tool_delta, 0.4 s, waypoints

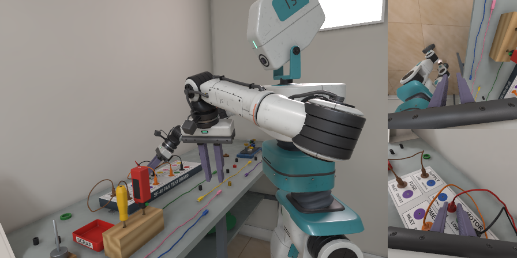R -258 406 1174, -69 71 -17, -23 0 97, 24. L 43 255 698, 10 96 27, -94 0 35, 24. Base. Camera 1324, -1 17 99, 100 6 0

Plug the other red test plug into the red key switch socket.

R505509395491495487500 B500500500
